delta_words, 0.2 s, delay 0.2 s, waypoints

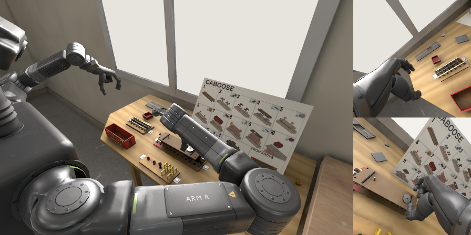R 38 503 538, -1 100 2, 64 -1 77, 23, tips 16 20 106, 16 74 107, 6 43 74, -10 40 65, -21 39 60. L -339 390 831, 0 100 0, -64 0 -76, 60, tips 15 -9 124, 24 -84 125, 7 -84 126, -10 -40 66, -21 -39 60. Base. Camera 586, -2 56 82, 100 3 0

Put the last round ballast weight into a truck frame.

R up 2 tipnear 1 open 1t500500500i500500500m500500500r499500501l500500500 L away 1 tipaway 0 open 1t500505501i498493501m499512496r500500500l500500500 B500499500
